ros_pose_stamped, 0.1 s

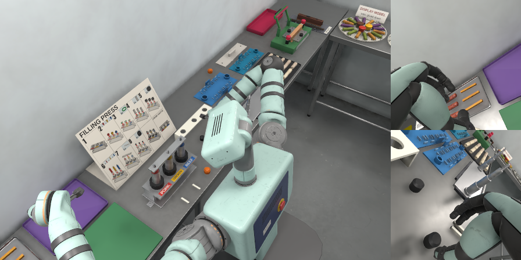R 357 -376 62, 0 0 -100, 0 -100 0, 46, tips 12 10 104, 20 68 105, 6 68 105. L 452 439 334, 0 0 -100, -97 -26 0, 21, tips 14 -16 90, 14 -62 92, 5 -37 63. Base. Camera -123 524 1181, 39 -54 -75, -81 -59 0
right_pose: {position: {x: 0.3574, y: -0.3762, z: 0.0620}, orientation: {x: -1.000, y: 0.001, z: -0.002, w: 0.001}}
right_gripper: {position: 0.0456}
right_thumb: {thumb_x: 0.0125, thumb_y: 0.0100, thumb_z: 0.1045}
right_index: {index_x: 0.0204, index_y: 0.0682, index_z: 0.1051}
right_middle: {middle_x: 0.0055, middle_y: 0.0683, middle_z: 0.1051}
left_pose: {position: {x: 0.4521, y: 0.4388, z: 0.3344}, orientation: {x: -0.794, y: 0.608, z: -0.001, w: 0.001}}
left_gripper: {position: 0.0208}
left_thumb: {thumb_x: 0.0139, thumb_y: -0.0161, thumb_z: 0.0903}
left_index: {index_x: 0.0138, index_y: -0.0623, index_z: 0.0918}
left_middle: {middle_x: 0.0048, middle_y: -0.0368, middle_z: 0.0626}
base: {forward: 0.0000, left: 0.0000, turn_left: 0.000}

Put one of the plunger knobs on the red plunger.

right_pose: {position: {x: 0.3568, y: -0.3756, z: 0.0528}, orientation: {x: -1.000, y: 0.001, z: -0.002, w: 0.000}}
right_gripper: {position: 0.0380}
right_thumb: {thumb_x: 0.0125, thumb_y: 0.0160, thumb_z: 0.1045}
right_index: {index_x: 0.0204, index_y: 0.0622, index_z: 0.1051}
right_middle: {middle_x: 0.0055, middle_y: 0.0633, middle_z: 0.1051}
left_pose: {position: {x: 0.4522, y: 0.4388, z: 0.3343}, orientation: {x: -0.794, y: 0.608, z: -0.001, w: 0.001}}
left_gripper: {position: 0.0206}
left_thumb: {thumb_x: 0.0138, thumb_y: -0.0163, thumb_z: 0.0911}
left_middle: {middle_x: 0.0049, middle_y: -0.0368, middle_z: 0.0627}
base: {forward: 0.0002, left: 0.0001, turn_left: 0.000}
